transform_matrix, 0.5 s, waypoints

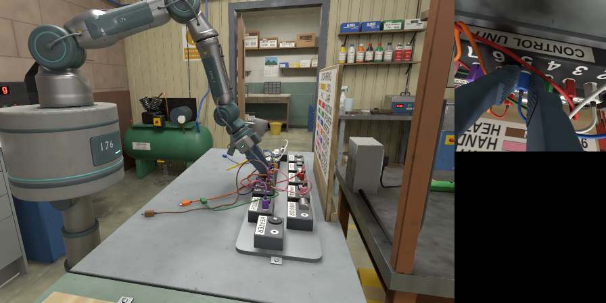R 663 189 923, 60 -3 -80, 11 99 5, 15. Base. Camera 735 -749 1237, -22 94 -25, 97 22 -2
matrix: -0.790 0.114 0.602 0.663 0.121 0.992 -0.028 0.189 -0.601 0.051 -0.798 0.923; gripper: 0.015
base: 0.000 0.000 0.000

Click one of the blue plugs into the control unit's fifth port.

matrix: -0.790 0.116 0.602 0.663 0.123 0.992 -0.029 0.189 -0.600 0.051 -0.798 0.923; gripper: 0.030
